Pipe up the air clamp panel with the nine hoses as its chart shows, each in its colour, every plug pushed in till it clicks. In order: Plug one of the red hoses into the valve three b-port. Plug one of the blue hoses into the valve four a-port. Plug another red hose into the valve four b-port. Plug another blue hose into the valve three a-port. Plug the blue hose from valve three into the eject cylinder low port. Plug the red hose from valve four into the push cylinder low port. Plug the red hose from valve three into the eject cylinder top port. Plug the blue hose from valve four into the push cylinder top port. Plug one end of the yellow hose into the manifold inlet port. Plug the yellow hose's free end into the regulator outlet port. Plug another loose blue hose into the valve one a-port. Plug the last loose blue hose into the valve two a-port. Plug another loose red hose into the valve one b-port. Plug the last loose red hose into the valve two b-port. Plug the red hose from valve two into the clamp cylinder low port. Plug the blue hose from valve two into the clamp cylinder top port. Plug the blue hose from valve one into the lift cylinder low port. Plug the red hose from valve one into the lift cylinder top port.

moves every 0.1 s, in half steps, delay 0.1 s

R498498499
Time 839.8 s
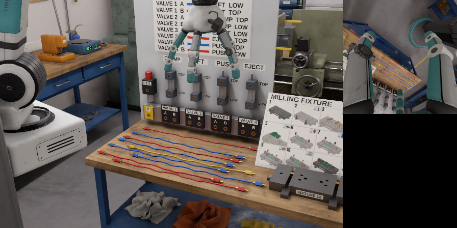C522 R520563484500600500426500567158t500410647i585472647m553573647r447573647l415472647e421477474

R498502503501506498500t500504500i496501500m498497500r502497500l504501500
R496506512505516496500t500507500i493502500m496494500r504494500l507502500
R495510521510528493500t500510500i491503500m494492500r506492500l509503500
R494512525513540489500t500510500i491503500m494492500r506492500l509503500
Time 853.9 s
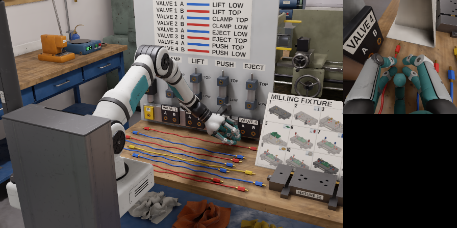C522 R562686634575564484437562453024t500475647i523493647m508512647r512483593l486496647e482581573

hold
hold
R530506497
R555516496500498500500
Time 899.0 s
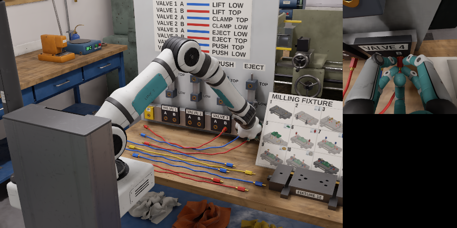C522 R580683636526569568522564426022t500475647i523493647m507508644r512483593l492496644e506570547

hold
Rm505507500l492497500
hold
hold
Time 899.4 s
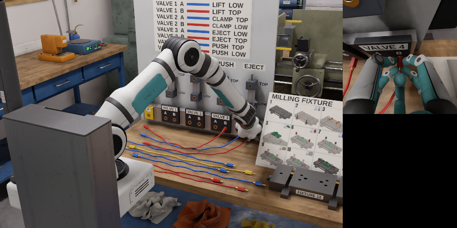C522 R580683636526569568522564426023t500475647i523493647m508510643r512483593l489495644e506570546

Rl495499501
R500498500m499499502l500501502
Rm497497501l502502502
Rm496496501
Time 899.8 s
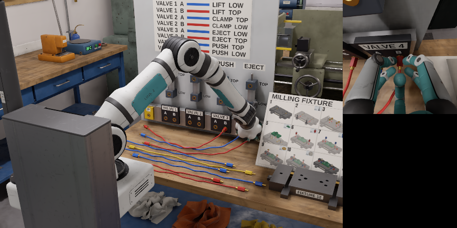C522 R580683636526569568522564426027t500475647i523493647m512514645r512483593l484494646e506570546

Rm498498501
Rm499499501l502501500
hold
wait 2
R498490493
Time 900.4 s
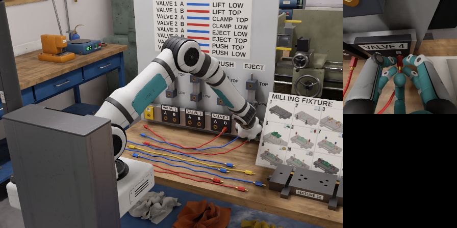C522 R580683636526569568522564426024t500475647i523493647m509512647r512483593l487496646e506570546

R495480486
R491466479
R487458471499502502500
R478454466498514503500
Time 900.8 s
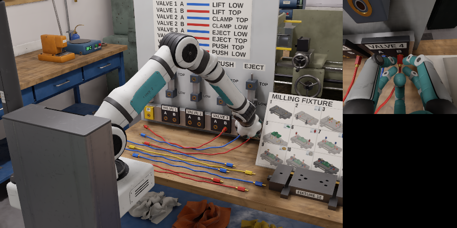C522 R579678633526569568522564426024t500475647i523493647m509512647r512483593l487496646e504567544

R466458465495528506500
R456468468493540510500
R453480473493546510500
R452488475491550509500
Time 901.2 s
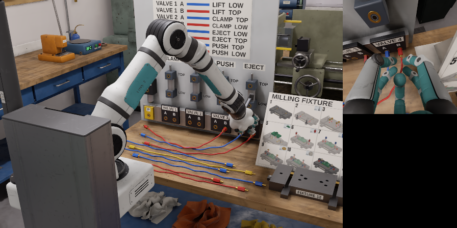C522 R572670625536573558501562422024t500475647i523493647m509511647r512483593l487496646e495556541

R452496475491548509500
R452500475494546505500
R455504477496544502500
R455504480496544499500
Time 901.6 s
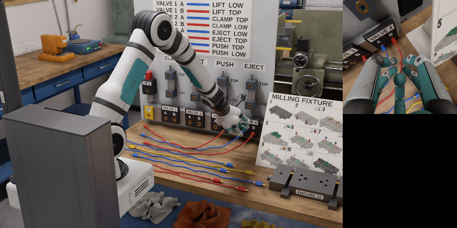C522 R563670620549578539471557423024t500475647i523493647m509511647r512483593l487496646e485549541

R452508477494546498500
R448510477494550498500
R448514477492552497500
R449518478494552495500
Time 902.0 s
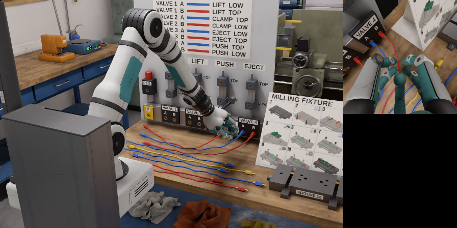C522 R553671615560578518447556436024t500475647i523493647m509511647r512483593l487496646e478548545

R451520479493550492500
R453524480491550491500
R453528483490550490500
R459534485491548489500
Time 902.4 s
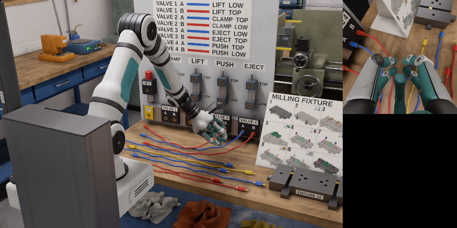C522 R543676610566574490430556457024t500475647i523493647m509511647r512483593l487496646e473552553

R467536488491544489500
R475536489491534491500
R486534492492522494500
R494528495495510496500
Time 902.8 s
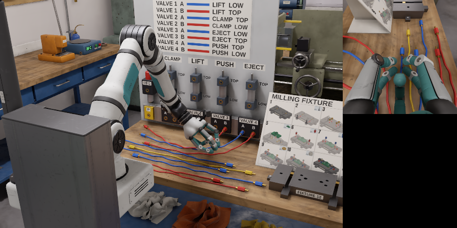C522 R536684607565568466424560474024t500475647i523493647m509511647r512483593l487496646e472563565

hold
hold
hold
hold
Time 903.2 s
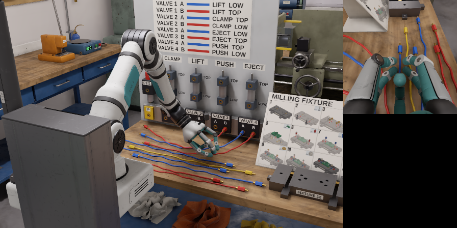C522 R535686607565567464424560475024t500475647i523493647m509511647r512483593l487496646e472567568

R522506487
R543514472
R553518465
R551516468
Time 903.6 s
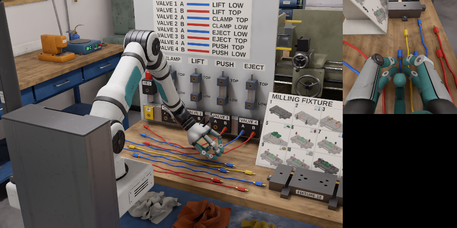C522 R541689604565567463424560475024t500475647i523493647m509511647r512483593l487496646e475567567

R535518476
R519520487
R509516494
R506508502
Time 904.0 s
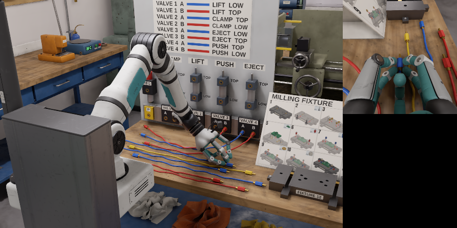C522 R548693600565567464424560475024t500475647i523493647m509511647r512483593l487496646e480570567

R506502509
R509502514
R511502515
R511502515m499500500
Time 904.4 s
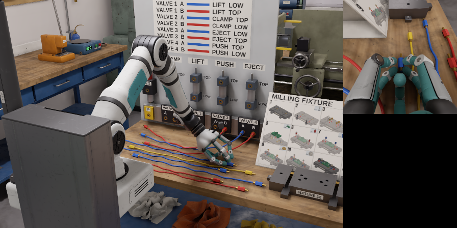C522 R549694602565567463424560475024t500475647i523493647m509511647r512483593l487496646e481572568

R506502509
Rm498501500
R501498498m499500500
hold
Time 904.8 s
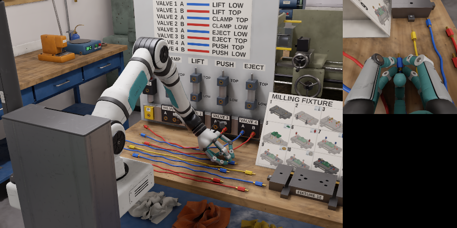C522 R550695604565567464424560475024t500475647i523493647m508512647r512483593l487496646e481574569

hold
hold
hold
hold
R501498496500488497500
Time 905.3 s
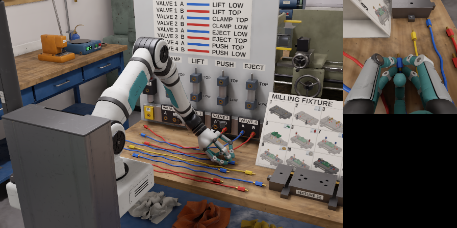C522 R551694604565567464424560475024t500475647i523493647m508512647r512483593l487496646e481574569

R499500494498478493500m501500500
R499502494496482495500
R500504497
hold
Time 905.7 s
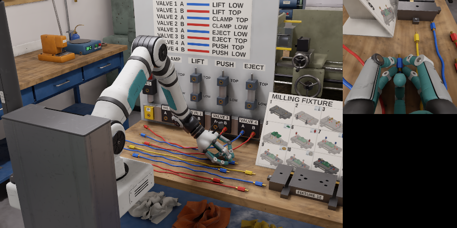C522 R551695604570564470429562466024t500475647i523493647m508511647r512483593l487496646e480572568

Rm499501500l499500501
R501500496m498502500l498501501
Rm498503501l497501502
Rm498504501l496502502
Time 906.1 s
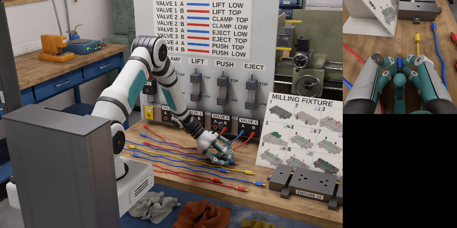C522 R551695604571564470429562466024t500475647i523493647m509511646r512483593l488495646e480572568

Rl495503502
Rm492493497l508505497
Rm489488490l515507490
hold
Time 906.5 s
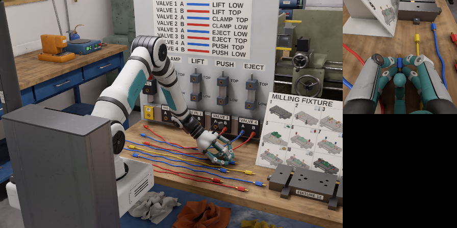C522 R551695604571564470429562466023t500475647i523493647m507510646r512483593l488496647e480572568

Rm492492492l511507492
Rm491493493l509507493
hold
hold
hold
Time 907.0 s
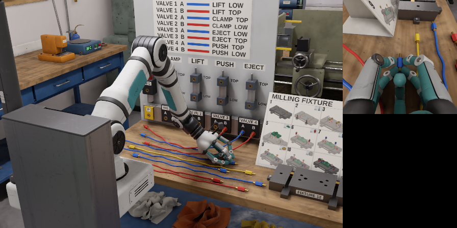C522 R551695604571564470429562466021t500475647i523493647m506508645r512483593l490496645e480572568

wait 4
R501496498
R501494498
R500492497
R500492497
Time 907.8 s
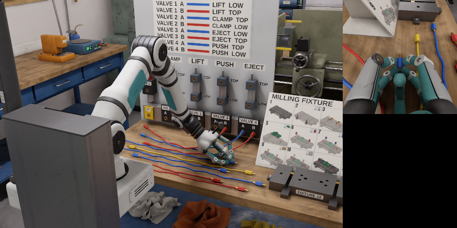C522 R551695604571564470429562466021t500475647i523493647m506508645r512483593l490496645e480572568

R501486498
R501480498
R500472497
R500470497
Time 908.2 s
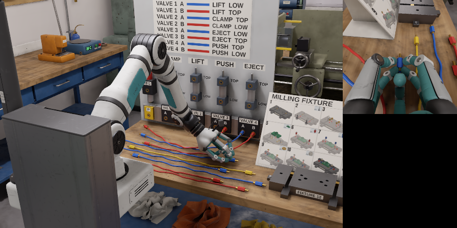C522 R551691604571564470429562466021t500475647i523493647m506508645r512483593l490496645e480570567

R500480497
hold
R501498498
hold
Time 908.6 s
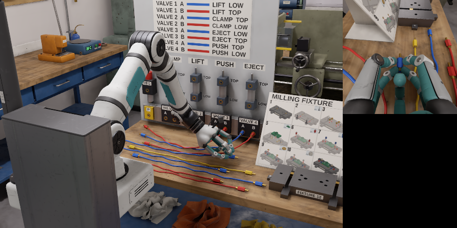C522 R550688604571564470429562466021t500475647i523493647m506508645r512483593l490496645e479568566

R501496498502500501500
R500484500502496504500
R496472505504490508500
R492466511505482514500
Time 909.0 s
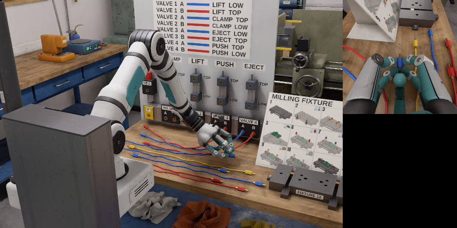C522 R550686605570566472429561465021t500475647i523493647m506508645r512483593l490496645e479567565

R491470516505474521500
R490474520505470524500
R491478523506468522500
R489480525506468519500
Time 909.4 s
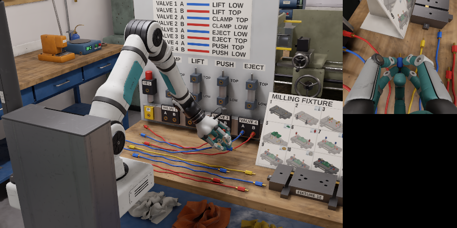C522 R548681609564576487429552453021t500475647i523493647m506508645r512483593l490496645e477558558

R488482526507466518500
R486486527507464515500
R487488528509464511500
R487490528509464511500
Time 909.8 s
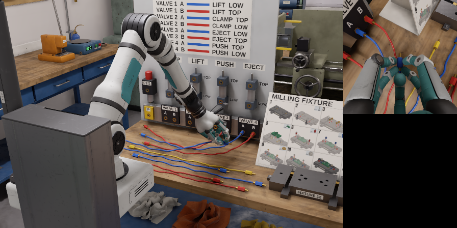C522 R545678616555583506437546437021t500475647i523493647m506508645r512483593l490496645e476552552

R489490529510464510500
R489490529510464507500
R488494531509464504500
R488496533510464503500
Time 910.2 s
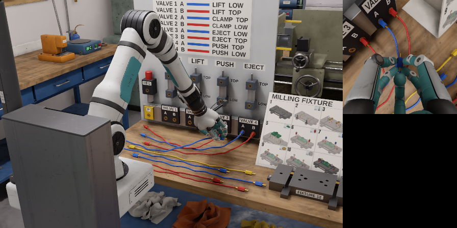C522 R542676623546585525453547426021t500475647i523493647m506508645r512483593l490496645e476549548

R488496533512464501500
R489498532513464499500
R488500533514462498500
R490504535512464497500
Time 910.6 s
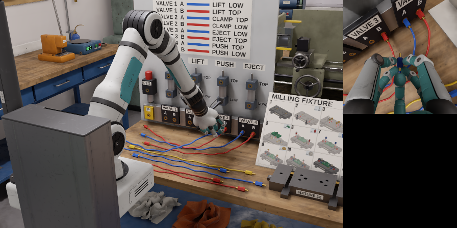C522 R539676631537582543474554420021t500475647i523493647m506508645r512483593l490496645e478549547

R490504537514464495500
R492506539516466492500
R494508538517466490500
R499512539516470492500
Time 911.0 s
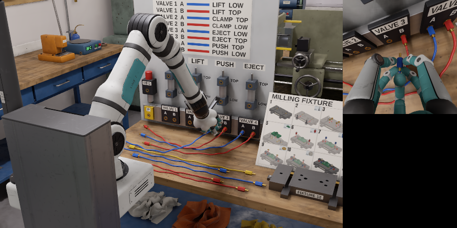C522 R537677641528576559497562422021t500475647i523493647m506508645r512483593l490496645e481552548

R501516536514474491500
R505518531510482493500
R507516525507490498500
R507508515
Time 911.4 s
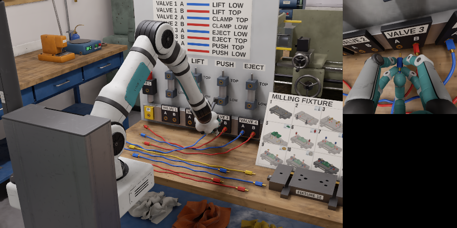C522 R537681649521569569514568428021t500475647i523493647m506508645r512483593l490496645e486558553

R504502505
R500496500501500498500
hold
R500498497
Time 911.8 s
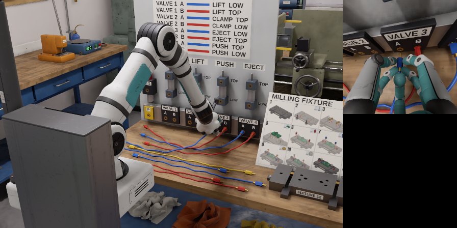C522 R538682650520568570514569429021t500475647i523493647m506508645r512483593l490496645e487560554

hold
R501498498
R506498509
R509500519
R505502516
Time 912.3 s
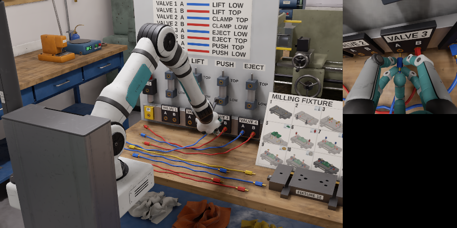C522 R539682652520568570514569429021t500475647i523493647m506508645r512483593l490496645e487561554

R502504507
R500504500
R500502500
R500500503
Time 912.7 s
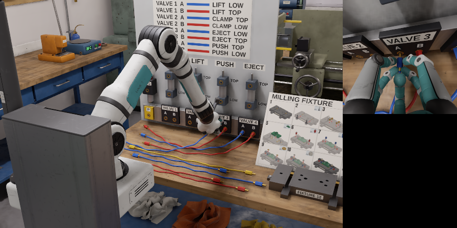C522 R539683654520568570514569429021t500475647i523493647m506508645r512483593l490496645e488562556

R503498502
R503496502
R503496502
R503496502
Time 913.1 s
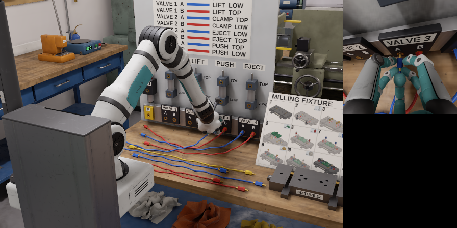C522 R540683655520568570514569429021t500475647i523493647m505509645r512483593l490497645e488563556

hold
hold
hold
R504496505
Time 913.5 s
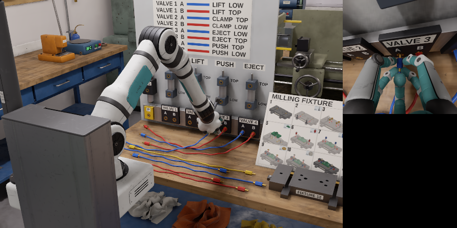C522 R540683655520568570514569429022t500475647i523493647m505510645r512483593l489498645e488563556

R509496511
R512494514
R512492514
R511490515l512503493
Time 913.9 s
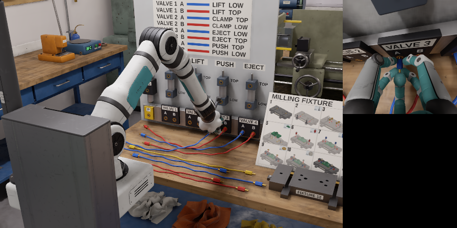C522 R541682656520568570514569429022t500475647i523493647m503512645r512483593l488500645e488564557

R511492515m495488493
R509492514l514500493
R509492514m495488493l513501493
hold
